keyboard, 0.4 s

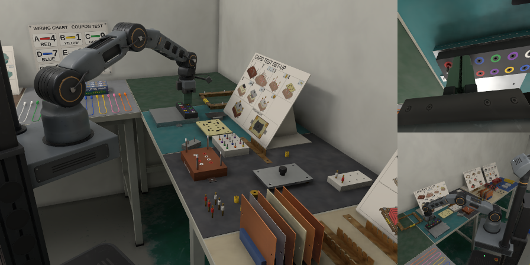R -55 497 1501, 0 100 0, 30 0 -95, 2. Base. Camera 557, 0 40 92, 100 1 0

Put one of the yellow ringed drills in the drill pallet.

> z12
